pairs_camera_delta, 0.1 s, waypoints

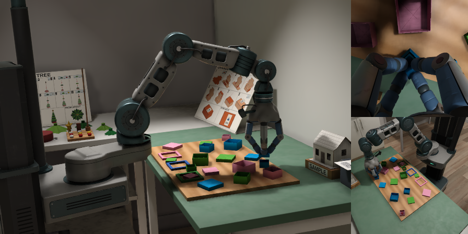R 295 105 1612, 4 98 20, 18 -20 96, 16, tips 0 -17 157, 17 0 157, 0 18 157, -18 0 157. Base. Camera 535, -6 -98 -21

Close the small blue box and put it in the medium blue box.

position x=+6 y=+7 z=+6 rotation rx=-3.5 ry=-0.8 rz=+4.6 grip=-15 thumb thumb_x=+0 thumb_y=+3 thumb_z=-1 index index_x=-5 index_y=+0 index_z=-2 middle middle_x=+0 middle_y=-5 middle_z=-2 ring ring_x=+5 ring_y=+0 ring_z=-2 | base forward=+0 left=+0 turn_left=+0.0
